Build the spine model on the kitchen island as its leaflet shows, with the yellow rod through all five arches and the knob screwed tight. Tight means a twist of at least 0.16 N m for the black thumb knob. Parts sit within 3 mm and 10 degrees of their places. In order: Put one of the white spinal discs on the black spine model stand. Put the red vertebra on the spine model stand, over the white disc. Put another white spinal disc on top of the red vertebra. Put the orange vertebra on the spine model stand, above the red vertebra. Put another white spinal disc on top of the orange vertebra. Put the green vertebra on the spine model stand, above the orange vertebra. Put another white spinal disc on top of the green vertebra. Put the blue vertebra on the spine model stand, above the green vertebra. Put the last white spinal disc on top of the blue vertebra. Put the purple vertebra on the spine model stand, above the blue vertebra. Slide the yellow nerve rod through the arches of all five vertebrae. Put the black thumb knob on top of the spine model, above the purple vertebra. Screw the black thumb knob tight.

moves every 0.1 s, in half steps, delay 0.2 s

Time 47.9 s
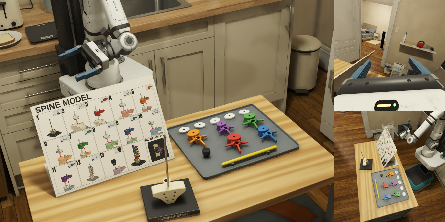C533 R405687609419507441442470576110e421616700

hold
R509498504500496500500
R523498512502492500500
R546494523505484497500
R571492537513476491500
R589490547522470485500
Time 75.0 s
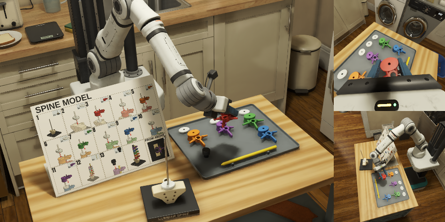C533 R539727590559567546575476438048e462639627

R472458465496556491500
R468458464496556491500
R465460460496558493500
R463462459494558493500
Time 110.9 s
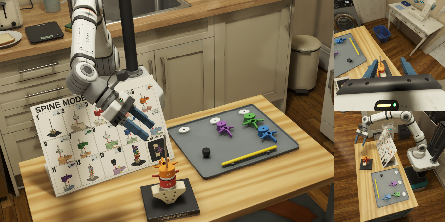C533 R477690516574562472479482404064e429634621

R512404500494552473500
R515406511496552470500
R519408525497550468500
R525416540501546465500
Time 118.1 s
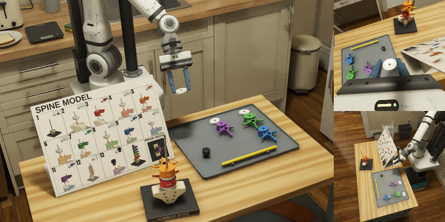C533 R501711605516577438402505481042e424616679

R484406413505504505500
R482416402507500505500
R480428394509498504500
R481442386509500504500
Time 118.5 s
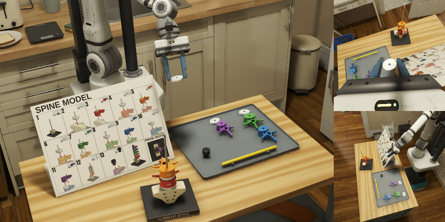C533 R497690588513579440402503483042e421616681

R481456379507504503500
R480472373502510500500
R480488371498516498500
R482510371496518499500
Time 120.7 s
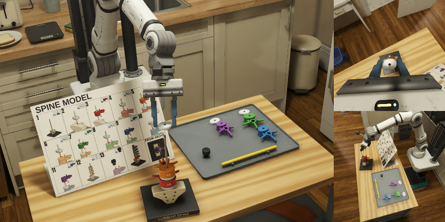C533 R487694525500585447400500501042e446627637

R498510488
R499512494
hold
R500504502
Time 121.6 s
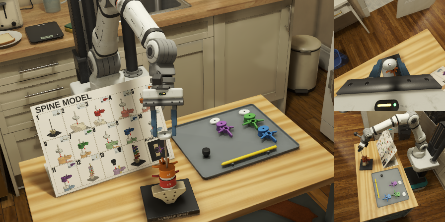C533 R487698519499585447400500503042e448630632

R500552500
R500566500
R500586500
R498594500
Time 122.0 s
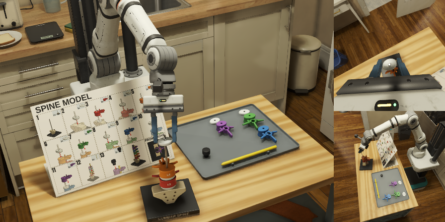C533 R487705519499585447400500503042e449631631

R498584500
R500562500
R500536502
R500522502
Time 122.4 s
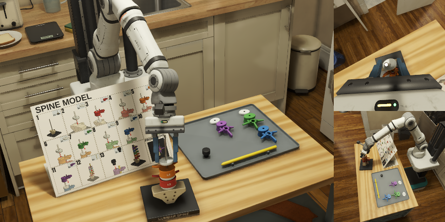C533 R487722519499585447400500503042e451634627

R500510500
hold
hold
R500502500502500500515
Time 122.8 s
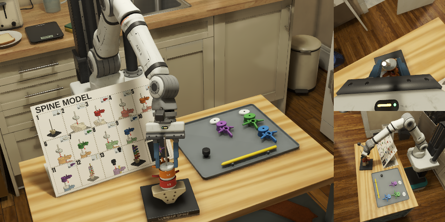C533 R487726519499585447400500503042e452635626

R500502500502500500511
hold
hold
hold
hold
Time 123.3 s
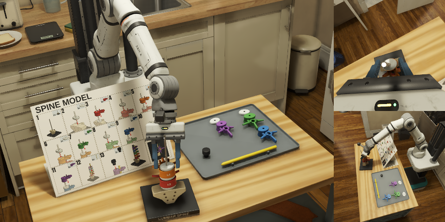C533 R487727519499585447400500503053e452636625

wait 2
R499486515
R500470531
R502450549
R503440563500502500513
R512438577501508494500
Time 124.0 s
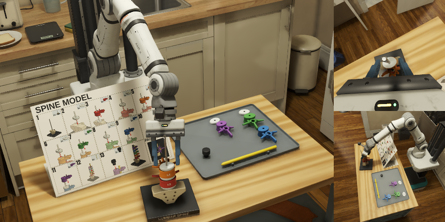C533 R487724521499585447400501503053e451634628

R524442587503514485500
R533458583507528476500
R542476573512540471500
R546492564516546470500
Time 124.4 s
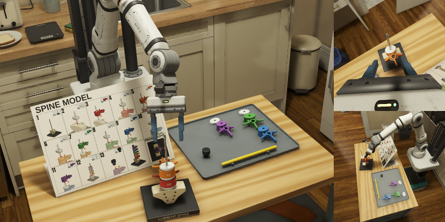C533 R489712536501585447400505508066e447626641

R545496562519548472500
R545500560519548472500
R547502560519548474500
R547506560521548475500
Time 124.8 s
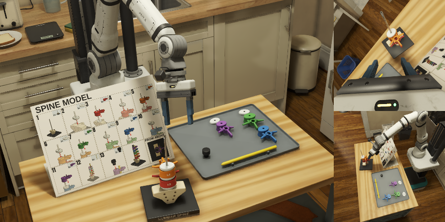C533 R498709550504589455410523538066e447623648

R549506559522548477500
R549510557524550479500
R550512557525550481500
R550514557525550483500
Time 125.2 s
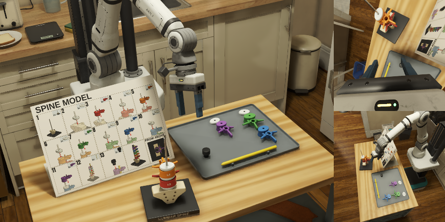C533 R508709562507594465433530568066e449623650

R551514559525550485500
R549514559526552489500
R549516557527552490500
R550518555527552492500
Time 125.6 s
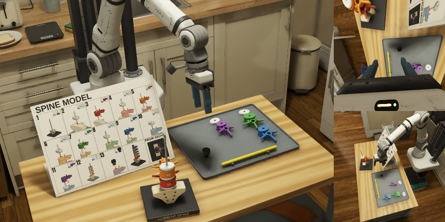C533 R518712573509597479466523591066e453624650

R550520555527550494500
R550520555528552498500
R548520555529552500500
R548522555527552503500
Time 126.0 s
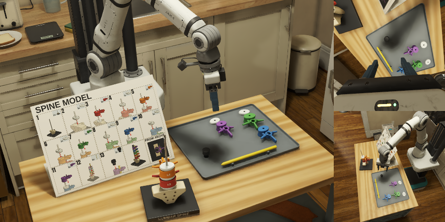C533 R528716584510599493502507600066e458627648

R548522555527550505500
R548524555528550508500
R548526554529550510500
R545528552527550513500
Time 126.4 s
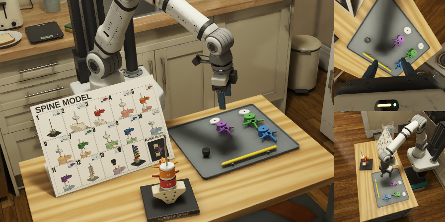C533 R538720595509599509538488592066e465631646

R543528552528548515500
R543530552528548517500
R543530550526548519500
R541534549527548523500
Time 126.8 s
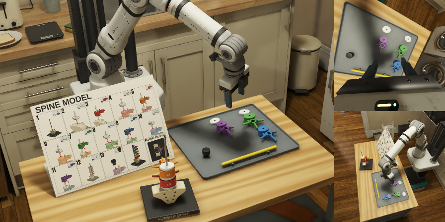C533 R548726606507597525568477570066e474636643

R539534549526546525500
R536538548526544527500
R536542546524542528500
R532550545524538528500
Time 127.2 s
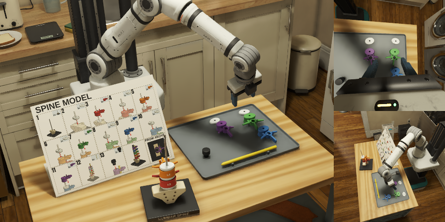C533 R556733616504591541590479538066e483644641

R527556543522530526500
R519550535515520522500
R511540522509510513500
R502526512504504507500
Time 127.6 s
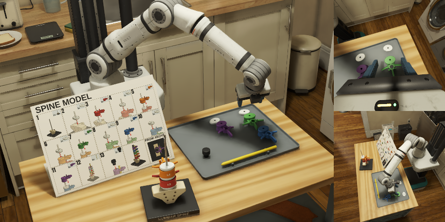C533 R563743625500584555599493511066e492654638

R499518506503500504500
hold
hold
hold
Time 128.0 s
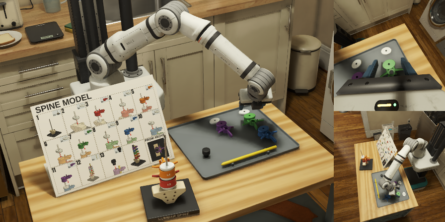C533 R565749628496581559600500506066e496659637

hold
hold
R496512503500500500491
R493526506
R491536508
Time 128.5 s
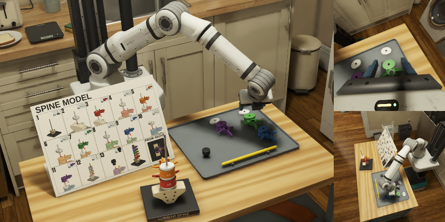C533 R565749628496581559600500506066e496659637

R493536507
R497534505
R498532502
R500524500
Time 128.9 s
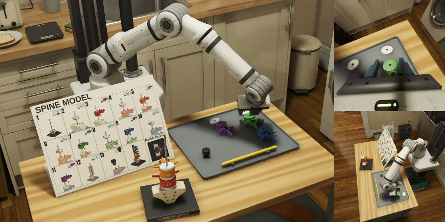C533 R563756630496581559600500506057e497660637

R500516500
hold
hold
hold
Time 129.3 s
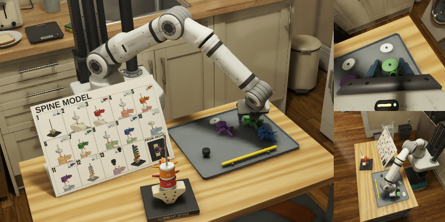C533 R563761630496581559600500506057e498663636

R500500500500502500460
R500500500500502500460
R498500500500500500460
R498498500500500500460
R500498500500500500490
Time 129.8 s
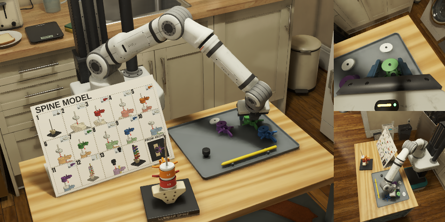C533 R563761630497581559600500505045e498663636

R500498500500500500490
R500500500500500500490
hold
hold
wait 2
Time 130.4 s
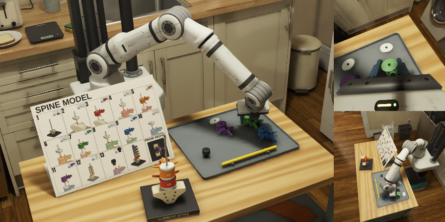C533 R563761630497581559600500506043e498663636

R500480500
R500458500
R498436498497498496500
R495424495497496495500
R484412483491488486500
R474410471487480476500
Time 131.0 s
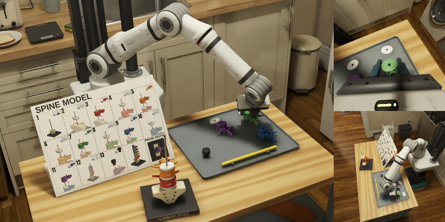C533 R563754630497581558600499506043e496659637

R466422464482468471500
R463438461479460470500
R463450459476456470500
R460454455476454470500
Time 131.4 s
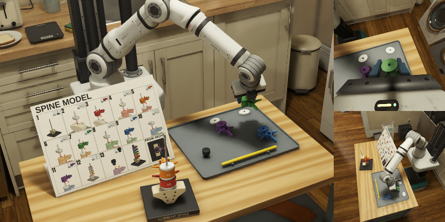C533 R558737625502586551597486519043e487647641

R458456454474454473500
R459458451475454477500
R457458452473452479500
R455460450474452481500
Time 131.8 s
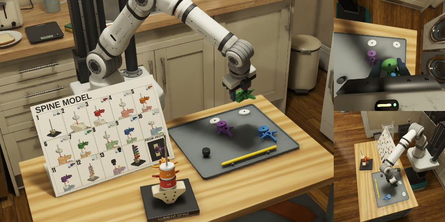C533 R550727616506593537581474552043e476637644

R455462450472450481500
R455464448472450485500
R454464446471450488500
R454464444471450490500
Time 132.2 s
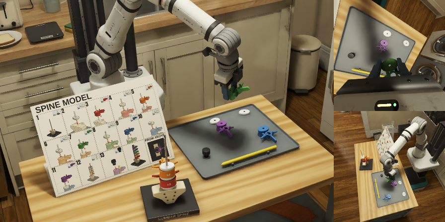C533 R541719606510597522555477580043e467631647

R453464442472450492500
R453466442470450494500
R453468442471450498500
R451468443469450500500
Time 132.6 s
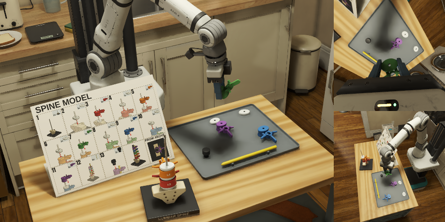C533 R532712595512599506522492597043e458626650

R451470443470448502500
R451470441471448506500
R453470440471450508500
R453472438471450510500
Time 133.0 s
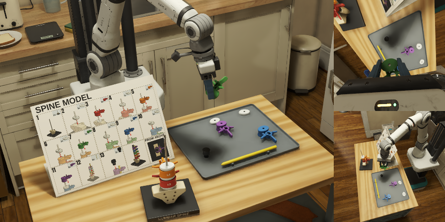C533 R522706583513599490486512598043e451623653

R453472438470450514500
R450472437471452516500
R452474436471452518500
R452476436473452520500
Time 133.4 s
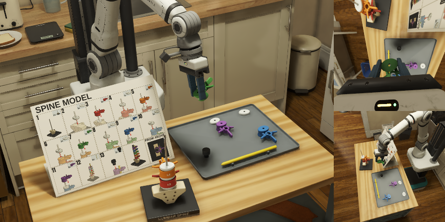C533 R512700571512596475452528583043e446621654

R454478436474452524500
R456480434475454526500
R456482434477454527500
R458484433477454529500
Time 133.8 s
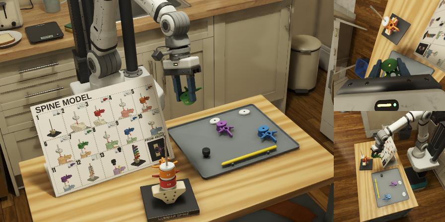C533 R502695558509592461423532556043e443621654

R460486433478454531500
R461490428480456533500
R462494424482462532500
R465500419485470528500
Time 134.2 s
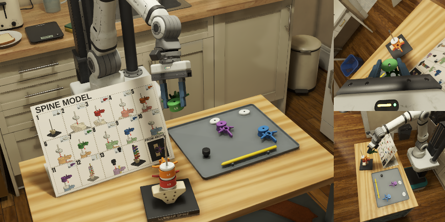C533 R494692545505586450405520524043e442621652

R476506431489482518500
R485508448494492509500
R494506469
R498504482
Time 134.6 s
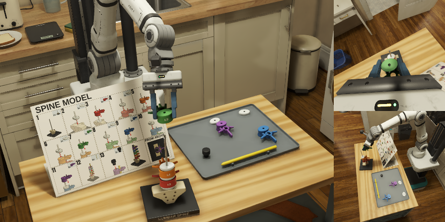C533 R487692530501582442400502501043e444624644

hold
hold
hold
hold
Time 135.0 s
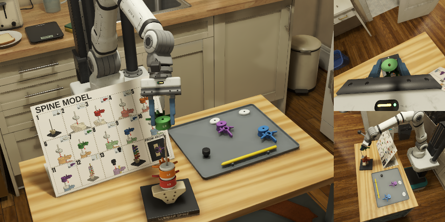C533 R486693525500581441400500500043e445626641

R500500500
hold
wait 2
R502500489500502500500
R501502477500504500500
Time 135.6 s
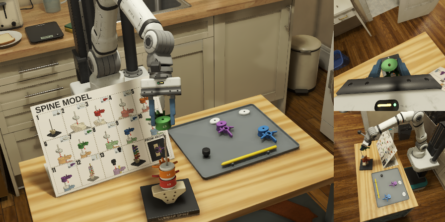C533 R486693525500581441400501500043e445626641

R503506467500506500500
R503508467500506500500
R501508477
R500510490
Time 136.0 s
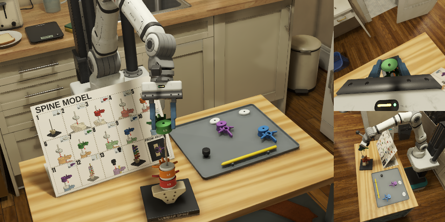C533 R486694520498581441400501503043e446627637

R500510498
R500510500
R500508500
hold
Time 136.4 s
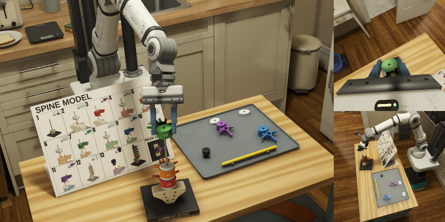C533 R486696518498581441400501504043e448629634

hold
hold
R500512500
R498528500
R498548500
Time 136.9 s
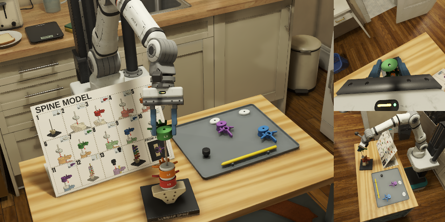C533 R487696518498581441400501504043e448629634

R498560502
R500578500
R500588500
R500578500
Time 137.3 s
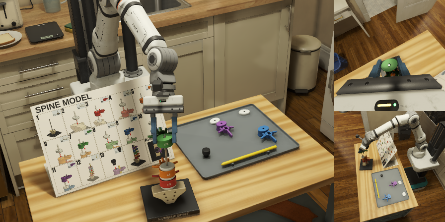C533 R486705518498581441400501504043e448630633

R500554500
R498532500
R498522500
hold
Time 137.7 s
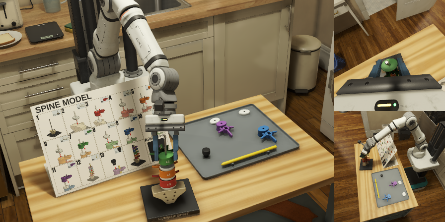C533 R487720518498581441400501504043e451633628

hold
R500504500502500502514
R500504500502502502510
hold
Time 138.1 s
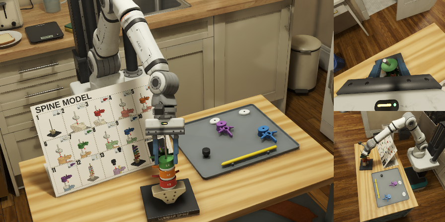C533 R486722518498581441400501504043e451634628

R500504500500500500500
hold
hold
hold
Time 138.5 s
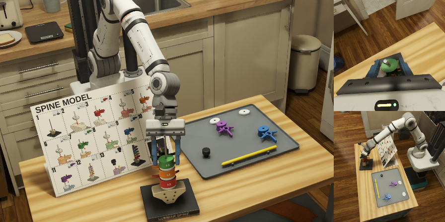C533 R487723518497581441400500504053e451634627

hold
R501488514
R500472529
R501452547
